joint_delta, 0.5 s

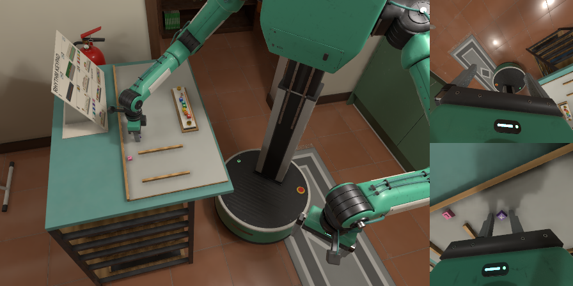R joints -9 35 4 86 35 -79 52, 414 -536 23, 0 0 -100, -84 -54 0, 35. L joints 57 41 -61 93 66 -95 44, 630 245 303, 0 1 -100, 0 -100 -1, 110. Torso joints 888. Base. Camera 1039 115 1063, -57 -26 -78, -48 87 6

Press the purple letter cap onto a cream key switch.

R495500514522498477545497 L500500500501500500500500
